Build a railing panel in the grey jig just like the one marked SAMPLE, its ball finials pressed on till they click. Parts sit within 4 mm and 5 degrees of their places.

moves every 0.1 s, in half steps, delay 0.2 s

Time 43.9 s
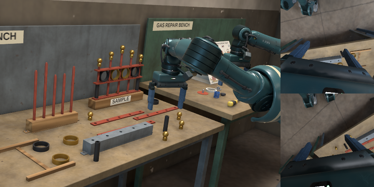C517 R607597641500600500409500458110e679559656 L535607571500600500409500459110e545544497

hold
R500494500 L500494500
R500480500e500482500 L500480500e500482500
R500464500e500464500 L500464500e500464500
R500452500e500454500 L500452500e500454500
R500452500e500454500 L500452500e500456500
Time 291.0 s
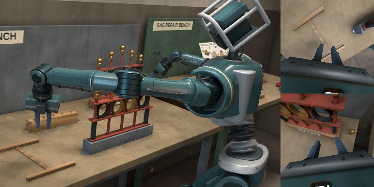C517 R526643792438575524533497594048e629604749 L427638574498596528600500505026e499579536

R504560596499542503500
R500556584499540503500
R498544570501534502500
R496528542501522502500
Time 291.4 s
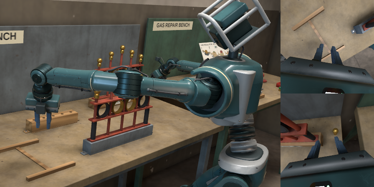C517 R528655812447574541559499580048e621609749 L427638574498596528600500505026e499579536

R497512517500510500500
hold
R498502501
R497502499
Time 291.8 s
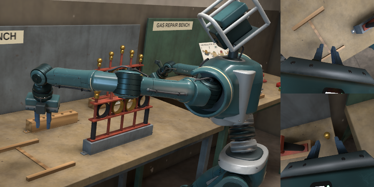C517 R528659818451574546567499574048e616611748 L427638574498596528600500505026e499579536

hold
hold
hold
R489516510
R476530520
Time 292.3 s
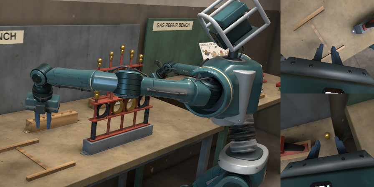C517 R528659818451574546567499574048e616611748 L427638574498596528600500505026e499579536

R469536524
R473534522501500502500
R479528517
R485520511
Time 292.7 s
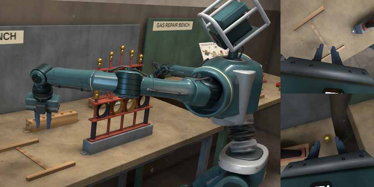C517 R524665822451574546567499574048e604614746 L427638574498596528600500505026e499579536

R492512506
hold
hold
hold
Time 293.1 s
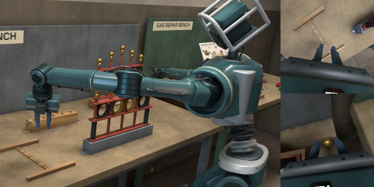C517 R521669824450574546567499574048e598615744 L427638574498596528600500505026e499579536

R500500500500500500460
R500500500500500500460
R500500500500500500460
R500500500500500500463
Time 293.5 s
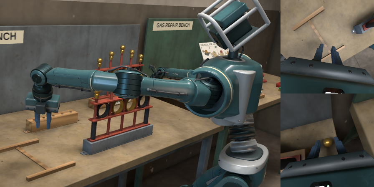C517 R521669824450573546567499574037e598615744 L427638574498596528600500505026e499579536

hold
hold
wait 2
R513474489
R525448479
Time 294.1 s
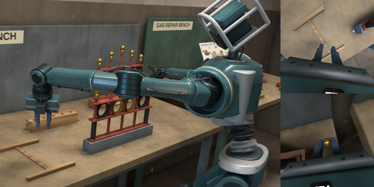C517 R521669824450573546567499574027e598615744 L427638574498596528600500505026e499579536

R532434474500498500500
R528436466500492500500
R520438448500480500500
R513442425498466501500
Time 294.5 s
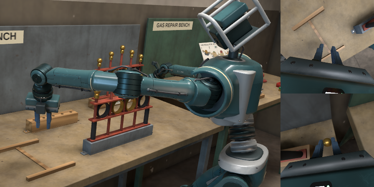C517 R526659819450573546566499575027e614611748 L427638574498596528600500505026e499579536

R505446404498454501500
R500450394500450500500
R497454388500448500500
R496456385499448498500
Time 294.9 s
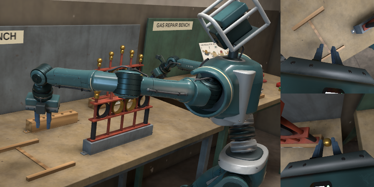C517 R527647803439573531545499589027e628605749 L427638574498596528600500505026e499579536

R495456383498448501500
R495458383498448501500
R497460384500448500500
R497460382500448500500
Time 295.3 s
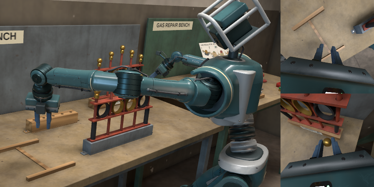C517 R526638779432573507510500600027e634602749 L427638574498596528600500505026e499579536

R497460382498448501500
R497460382498448501500
R497462382500448500500
R497462382500448500500
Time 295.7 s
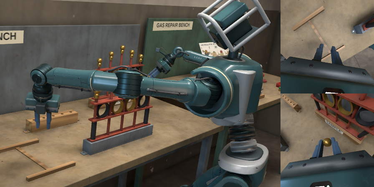C517 R525630754435573482473500596027e633601749 L427638574498596528600500505026e499579536

R499462383498448501500
R500462385498450501500e450504502
R501462386500452500500
R502462388500452500500
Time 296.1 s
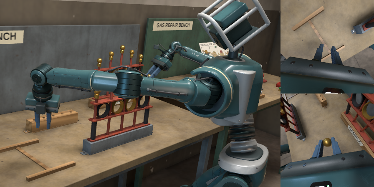C517 R524622729446573459439500580027e624603750 L427638574498596528600500505026e499579536

R502464388500452500500
R503462390498454501500
R503462390498456501500
R502462393500458500500
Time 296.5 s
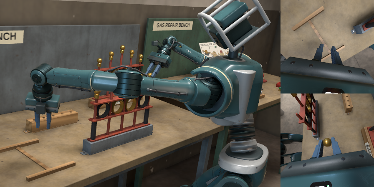C517 R523614705464573442415500553027e608604749 L427638574498596528600500505026e499579536

R503466405500464500500
R503470423500472500500
R503482454498482501500
R499492480
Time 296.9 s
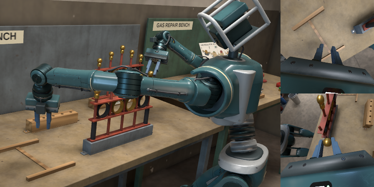C517 R523606683482573434404500527027e591603745 L427638574498596528600500505026e499579536

hold
R500498500500500500500
hold
hold
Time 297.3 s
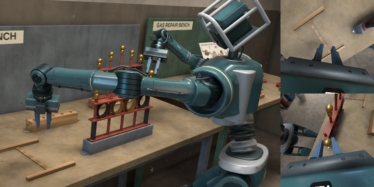C517 R523605679485573433402500522027e589603744 L427638574498596528600500505026e499579536

hold
R501500475499500498500
R502500453
R500502445
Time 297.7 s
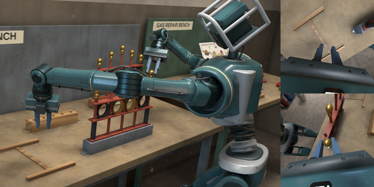C517 R523605677486573433402501522027e588603743 L427638574498596528600500505026e499579536

R500502449
R501508464
R501516479
R501522493497500499500
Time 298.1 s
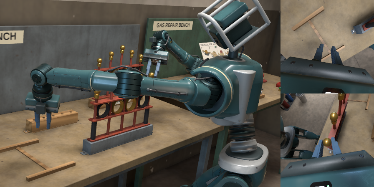C517 R523605667486573433402501521027e583603741 L427638574498596528600500505026e499579536

R501522497
R500520500
R498516501
R499514503
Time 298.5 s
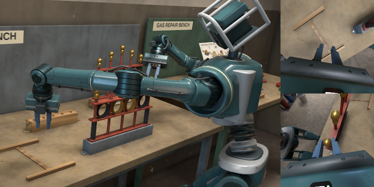C517 R523610665486572432402501521027e584606741 L427638574498596528600500505026e499579536

R500516500
R500516500
hold
hold
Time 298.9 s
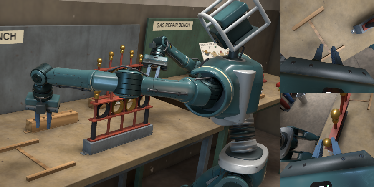C517 R523611665485571431402500521027e585607741 L427638574498596528600500505026e499579536

hold
R500506500
R500496500
R500486500
R502478499
R500482500
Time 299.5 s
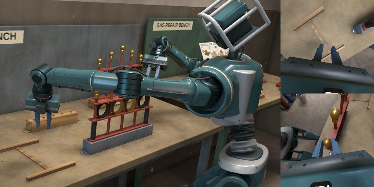C517 R523611666486572432402501521027e584606741 L427638574498596528600500505026e499579536

R500492500
R501496502
hold
hold
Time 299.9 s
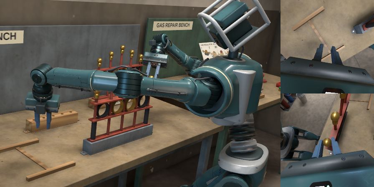C517 R523608665486572432402501521027e584605741 L427638574498596528600500505026e499579536

R500496500
hold
R500498500
hold
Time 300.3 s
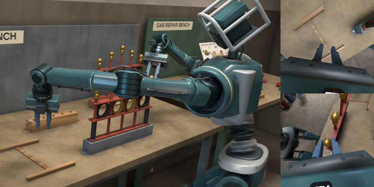C517 R523607666486572432402501521027e584605741 L427638574498596528600500505026e499579536

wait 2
R500504500
R500512500e506500504
R500516500
R502512499
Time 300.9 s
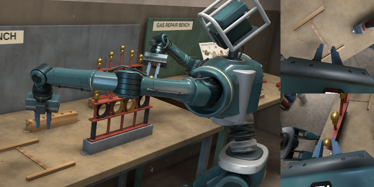C517 R523609666486572432402501521027e584605741 L427638574498596528600500505026e499579536

R503506501
R501502502
hold
hold
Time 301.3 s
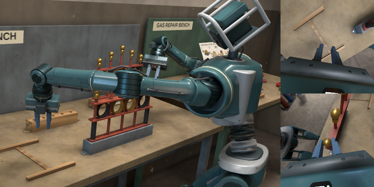C517 R523611666486572432402501521027e585606741 L427638574498596528600500505026e499579536

R499502498500500500521
hold
hold
hold
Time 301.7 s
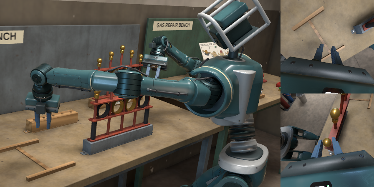C517 R523611665486572432402501521040e585606741 L427638574498596528600500505026e499579536

hold
hold
R505480520
R510458540
R518450556
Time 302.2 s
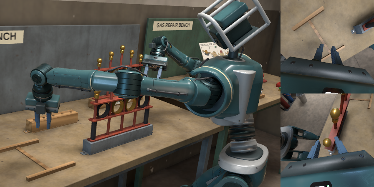C517 R523611666486572432402501521048e586605742 L427638574498596528600500505026e499579536

R526454563
R544466572
R560480580
R568490583
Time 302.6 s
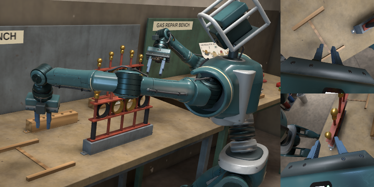C517 R528601678486572432402501522048e594601746 L427638574498596528600500505026e499579536

R568496578
R559496567
R546496554
R525498530
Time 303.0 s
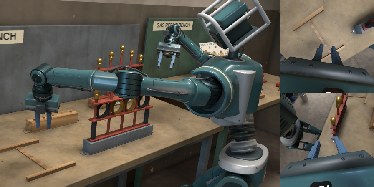C517 R541598693485572432402501522048e608601750 L427638574498596528600500505026e499579536

hold
R500500500
hold
hold
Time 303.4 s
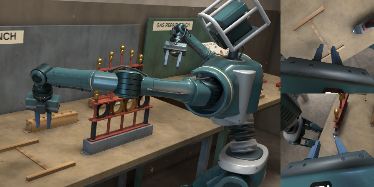C517 R547598700486572432402501521048e616600751 L427638574498596528600500505026e499579536

hold
hold
hold
hold
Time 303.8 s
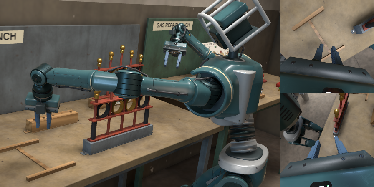C517 R547598700486572432402501521048e616600751 L427638574498596528600500505026e499579536

hold
hold
hold
hold
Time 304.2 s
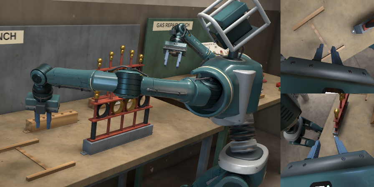C517 R547598700486572432402501521048e616600751 L427638574498596528600500505026e499579536

done
